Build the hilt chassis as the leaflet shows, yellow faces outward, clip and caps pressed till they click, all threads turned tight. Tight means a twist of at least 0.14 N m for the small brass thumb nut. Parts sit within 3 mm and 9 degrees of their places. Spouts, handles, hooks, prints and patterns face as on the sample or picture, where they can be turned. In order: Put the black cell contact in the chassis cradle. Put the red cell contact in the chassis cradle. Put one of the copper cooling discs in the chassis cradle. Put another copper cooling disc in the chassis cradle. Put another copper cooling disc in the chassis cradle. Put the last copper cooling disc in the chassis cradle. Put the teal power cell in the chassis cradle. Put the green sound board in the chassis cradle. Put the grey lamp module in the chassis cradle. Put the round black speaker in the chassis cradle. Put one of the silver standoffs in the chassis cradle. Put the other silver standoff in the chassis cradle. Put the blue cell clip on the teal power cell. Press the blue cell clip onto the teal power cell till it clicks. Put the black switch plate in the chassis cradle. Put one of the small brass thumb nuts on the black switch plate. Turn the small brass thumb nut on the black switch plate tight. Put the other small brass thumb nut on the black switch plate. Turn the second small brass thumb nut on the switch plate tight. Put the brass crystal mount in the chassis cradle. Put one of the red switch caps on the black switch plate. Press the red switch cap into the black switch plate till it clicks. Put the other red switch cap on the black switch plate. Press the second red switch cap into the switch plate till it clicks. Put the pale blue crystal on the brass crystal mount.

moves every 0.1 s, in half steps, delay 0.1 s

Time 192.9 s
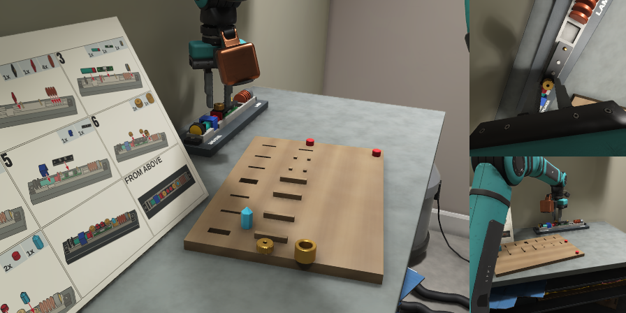C524 R494578489500600500597500525026

hold
hold
hold
hold
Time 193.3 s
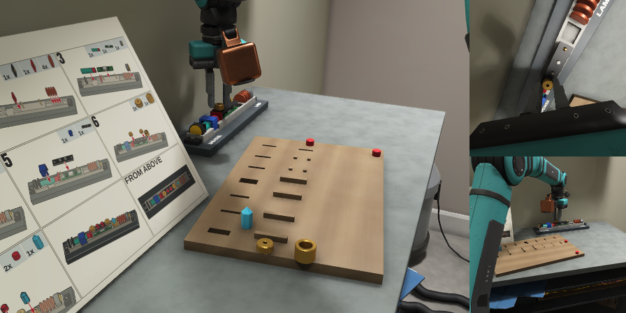C524 R495578489500600500597500525020

R499498498500506500500
R499498498500544500496
R499498498500588500500
R499498498500626500500
R499498498500644500500
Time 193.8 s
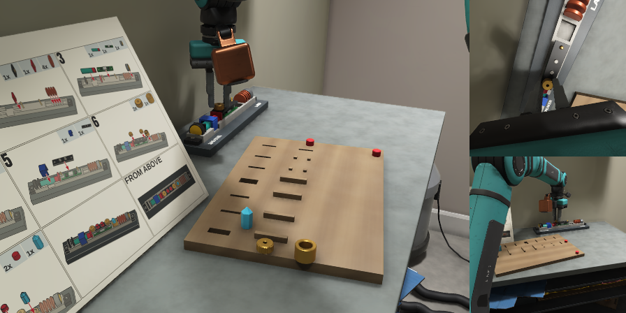C524 R495578489500600500600500501020

R499498498502652499500
R500498497502646499500
R500498497503610500500
R500498497501566502500
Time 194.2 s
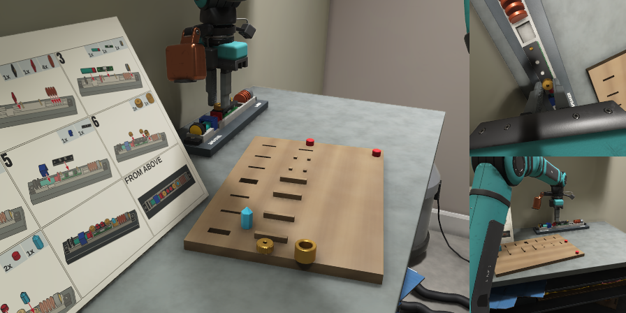C524 R494578489501600500572499431020

hold
hold
hold
hold
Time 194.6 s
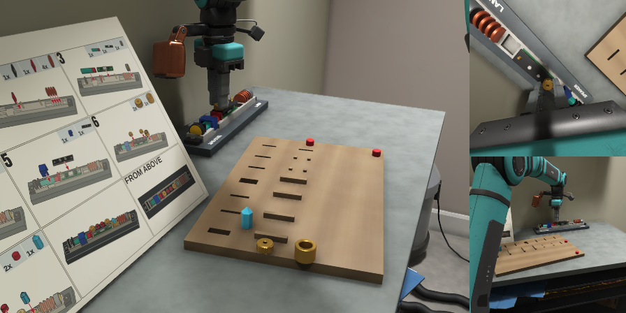C524 R494578489500600500557500418020

R500496497500500500510
R500496497500500500506
hold
hold
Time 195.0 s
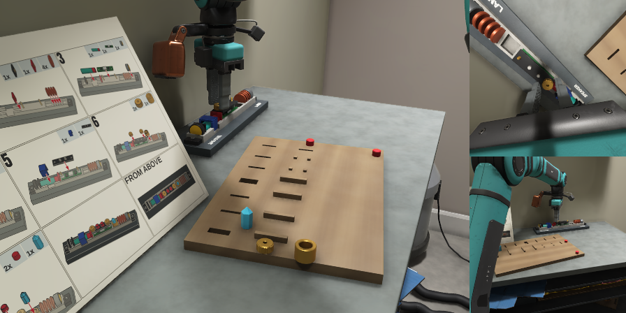C524 R494578489500600500557500418026

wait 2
R499498498500492500500
R499498498500454500500
R499498498500410500500
R500496497500374500500
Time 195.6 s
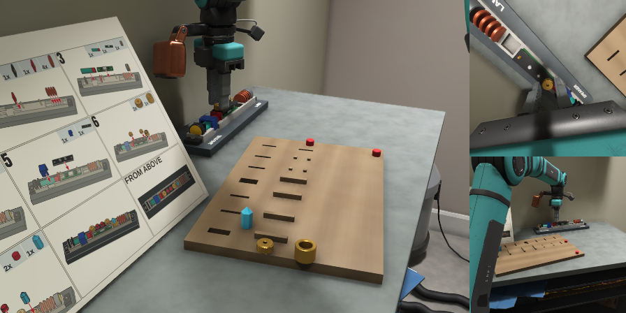C524 R494578489500600500565500424026

R500496497500356500500
R500496497500350500500
R500498497500356500500
R500498497500392500500
